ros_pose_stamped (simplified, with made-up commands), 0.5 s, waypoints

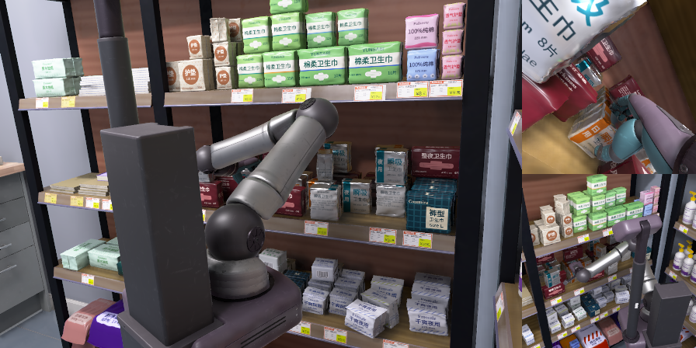R 449 392 960, 52 -10 -85, 81 38 45, 64, tips 15 7 125, 21 86 126, 4 86 125, -12 87 121, -28 88 110. Base. Camera -391 -607 1330, 64 73 -25, 74 -67 -7
pose: {position: {x: 0.4493, y: 0.3921, z: 0.9604}, orientation: {x: 0.547, y: 0.790, z: 0.112, w: 0.253}}
gripper: {position: 0.0635}
thumb: {thumb_x: 0.0149, thumb_y: 0.0071, thumb_z: 0.1247}
index: {index_x: 0.0208, index_y: 0.0857, index_z: 0.1257}
middle: {middle_x: 0.0037, middle_y: 0.0856, middle_z: 0.1255}
ring: {ring_x: -0.0124, ring_y: 0.0868, ring_z: 0.1213}
little: {little_x: -0.0281, little_y: 0.0882, little_z: 0.1095}
base: {forward: 0.0000, left: 0.0000, turn_left: 0.000}

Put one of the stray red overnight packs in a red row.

pose: {position: {x: 0.4495, y: 0.3900, z: 0.9605}, orientation: {x: 0.547, y: 0.790, z: 0.112, w: 0.253}}
gripper: {position: 0.0640}
thumb: {thumb_x: 0.0149, thumb_y: 0.0074, thumb_z: 0.1249}
index: {index_x: 0.0206, index_y: 0.0861, index_z: 0.1256}
middle: {middle_x: 0.0038, middle_y: 0.0858, middle_z: 0.1255}
ring: {ring_x: -0.0127, ring_y: 0.0872, ring_z: 0.1214}
little: {little_x: -0.0280, little_y: 0.0882, little_z: 0.1095}
base: {forward: -0.0005, left: -0.0007, turn_left: 0.000}
